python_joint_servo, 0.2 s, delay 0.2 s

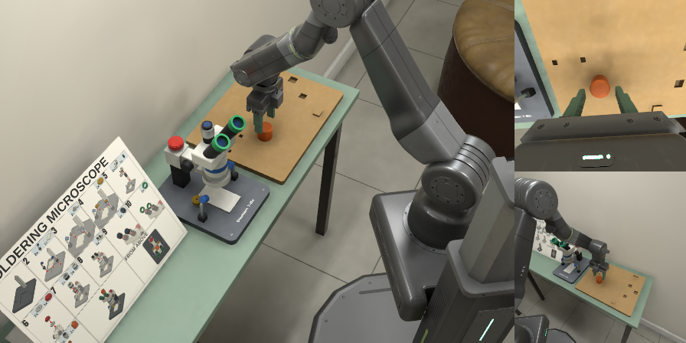R joints -48 51 85 0 45 -5, 455 345 58, 0 0 -100, 80 -60 0, 56. Torso joints 417. Base. Camera -688 505 1236, 63 -8 -77, -13 -99 -1
arm.servo_j([-0.842, 0.882, 1.479, -0.002, 0.777, -0.080])
arm.gripper.move(0.056)
torso.move(0.417)
base.move(0.000, 0.000, 0.000)

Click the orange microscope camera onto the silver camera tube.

arm.servo_j([-0.842, 0.917, 1.481, -0.002, 0.741, -0.088])
